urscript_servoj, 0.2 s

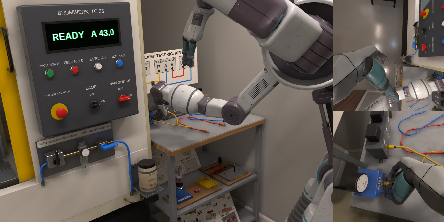R joints 48 15 4 66 -8 -81 136, 867 -495 43, 72 6 -69, -48 -67 -56, 0, tips 24 43 133, 29 70 136, 9 56 79. L joints 142 34 -96 136 -73 74 14, 427 -57 517, 24 -70 -68, -12 -71 69, 119, tips 21 14 152, 30 -130 154, 6 -130 154. Torso joints 539. Base. Camera 25 1103 645, 40 -87 -29, -91 -40 -5
servoj([0.8383, 0.2601, 0.0628, 1.1597, -0.1339, -1.4217, 2.3660]) # right
rq_move(255) # right
set_thumb([0.024, 0.043, 0.133]) # right
set_index([0.029, 0.070, 0.136]) # right
set_middle([0.009, 0.056, 0.079]) # right
servoj([2.4707, 0.5989, -1.6837, 2.3671, -1.2801, 1.2936, 0.2449]) # left
rq_move(0) # left
set_thumb([0.021, 0.014, 0.152]) # left
set_index([0.030, -0.130, 0.154]) # left
set_middle([0.006, -0.130, 0.154]) # left
set_torso([0.539])
set_base([0.000, 0.000, 0.0000])

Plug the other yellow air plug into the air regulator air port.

servoj([0.8468, 0.2552, 0.0673, 1.1539, -0.1324, -1.4485, 2.3748]) # right
rq_move(250) # right
set_thumb([0.024, 0.041, 0.132]) # right
set_index([0.028, 0.072, 0.136]) # right
set_middle([0.009, 0.056, 0.078]) # right
servoj([2.4708, 0.5999, -1.6836, 2.3672, -1.2799, 1.2939, 0.2442]) # left
set_thumb([0.021, 0.013, 0.152]) # left
set_base([0.000, 0.000, 0.0003])
